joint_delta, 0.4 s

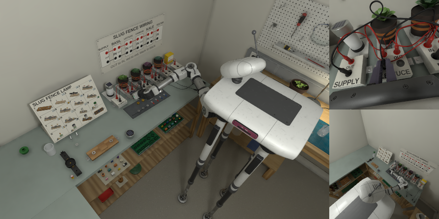R joints 34 98 -106 113 -148 72 100, 846 151 906, 83 -2 -55, -3 -100 -1, 10. Torso joints 616. Base. Camera -95 968 2166, 39 -53 -76, -74 -67 9

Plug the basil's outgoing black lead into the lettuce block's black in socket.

R497493494492504494496490 B500500500
